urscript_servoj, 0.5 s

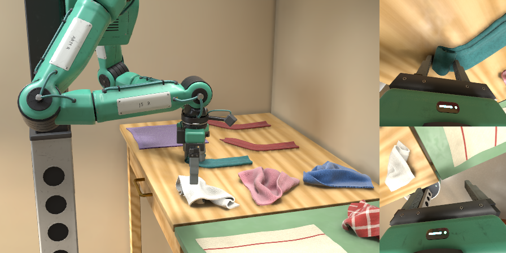R joints -40 26 26 128 36 -96 13, 223 -458 309, -2 1 -100, -25 -97 0, 110. L joints 7 15 -54 96 14 -83 89, 361 22 162, 5 -8 -100, 58 -81 9, 57. Torso joints 885. Base. Camera -136 -1748 846, 25 92 -30, 97 -26 0
servoj([-0.6915, 0.4558, 0.4477, 2.2372, 0.6278, -1.6841, 0.2209]) # right
rq_move(0) # right
servoj([0.1168, 0.2543, -0.9421, 1.6816, 0.2503, -1.4481, 1.5526]) # left
rq_move(124) # left
set_torso([0.885])
set_base([0.000, 0.000, 0.0000])

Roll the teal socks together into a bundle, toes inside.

servoj([0.1186, 0.2663, -0.9502, 1.6901, 0.2570, -1.4484, 1.5609]) # left
rq_move(138) # left
set_base([0.000, 0.000, -0.0001])
